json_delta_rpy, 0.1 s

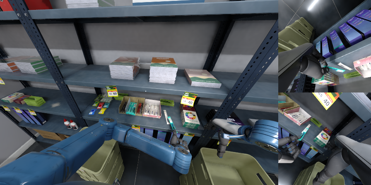R 513 -364 158, 0 0 -100, 100 0 0, 136, tips 21 -16 175, 30 149 177, 6 149 178, -18 150 173, -40 147 146. L 595 -183 46, 99 -10 -6, 8 22 97, 0, tips 21 -53 176, 23 -78 178, 9 -63 91, -14 -59 81, -31 -59 73. Camera 144 10 697, 81 15 -56, 18 -98 0

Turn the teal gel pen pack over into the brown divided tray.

{"left": {"position": {"x": -4.5, "y": 13.4, "z": 3.0}, "rotation": {"roll": -5.8, "pitch": -0.6, "yaw": 0.3}}}
